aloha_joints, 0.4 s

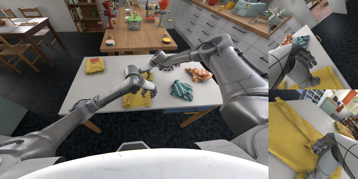R joints 83 42 -122 63 -7 43 76, 690 -141 823, 0 0 -100, 0 100 0, 60, tips 12 13 134, 25 89 136, 6 89 135, -11 89 132. L joints 42 12 -52 115 52 -83 -6, 462 -133 879, 0 0 -100, 1 100 0, 34, tips 14 -26 135, 25 -76 135, 6 -76 136, -11 -76 131. Torso joints 721. Base. Camera 130 -8 1411, 60 -5 -80, -9 -100 0
[0.729, 0.213, -0.900, 2.011, 0.906, -1.457, -0.104, 0.32, 0.014, -0.026, 0.135, 0.025, -0.076, 0.135, 0.006, -0.076, 0.136, -0.011, -0.076, 0.131, 1.440, 0.729, -2.126, 1.099, -0.124, 0.744, 1.325, 0.58, 0.012, 0.013, 0.134, 0.025, 0.089, 0.136, 0.006, 0.089, 0.135, -0.011, 0.089, 0.132, 0.721, 0.000, 0.000, 0.000]

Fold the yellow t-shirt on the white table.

[0.729, 0.213, -0.901, 2.011, 0.906, -1.457, -0.104, 0.33, 0.015, -0.026, 0.135, 0.025, -0.076, 0.135, 0.006, -0.076, 0.136, -0.011, -0.076, 0.131, 1.448, 0.734, -2.129, 1.083, -0.123, 0.775, 1.321, 0.54, 0.013, 0.017, 0.134, 0.025, 0.088, 0.136, 0.006, 0.087, 0.135, -0.011, 0.087, 0.132, 0.721, 0.000, 0.000, 0.000]
